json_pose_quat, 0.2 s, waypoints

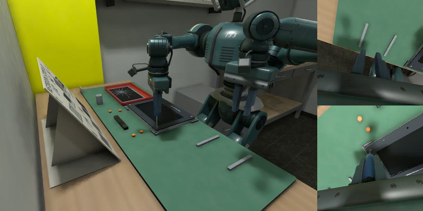R 507 122 113, 0 0 -100, -24 -97 0, 17. L 374 360 182, 0 0 -100, 21 -98 0, 22. Base. Camera 793 647 392, -44 -80 -41, -88 48 2
{"right": {"position": [0.507, 0.122, 0.113], "rotation": [0.000, 0.993, -0.121, 0.001], "gripper": 0.017}, "left": {"position": [0.374, 0.360, 0.182], "rotation": [0.001, -0.994, -0.107, 0.001], "gripper": 0.022}, "base": [0.000, 0.000, 0.000]}

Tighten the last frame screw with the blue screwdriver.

{"right": {"position": [0.508, 0.122, 0.103], "rotation": [0.000, 0.987, -0.158, 0.001], "gripper": 0.000}}
